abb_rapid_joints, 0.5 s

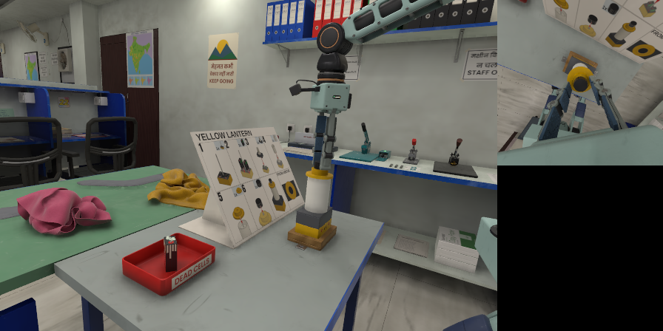R joints -48 17 -56 103 15 68 135, 466 9 215, 0 -1 -100, 54 -84 1, 45. Torso joints 280. Base. Camera 317 721 337, 44 -88 -21, -89 -46 6
MoveAbsJ [-48.5,17.2,-56.4,102.5,15.0,68.2,134.8], vmax, fine, tool0;
g_MoveTo 44.6;
Set_torso [279.7];
Set_base [0.0,0.0,0.0];

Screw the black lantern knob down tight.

MoveAbsJ [-48.9,16.0,-57.0,100.5,13.7,70.9,135.8], vmax, fine, tool0;
g_MoveTo 48.6;
